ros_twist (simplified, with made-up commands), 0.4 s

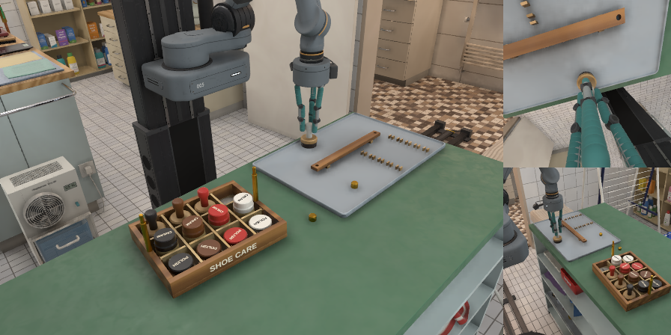R 383 194 73, -1 0 -100, 47 -88 -1, 26. Base. Camera 1102 -609 602, -66 53 -53, 65 76 -5

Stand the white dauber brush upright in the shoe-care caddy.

twist: {linear: {x: 0.000, y: -0.001, z: 0.013}, angular: {x: 0.00, y: 0.00, z: 0.00}}
gripper: {position: 0.022}
cmd_vel: {linear: {x: 0.000, y: 0.000}, angular: {z: 0.000}}
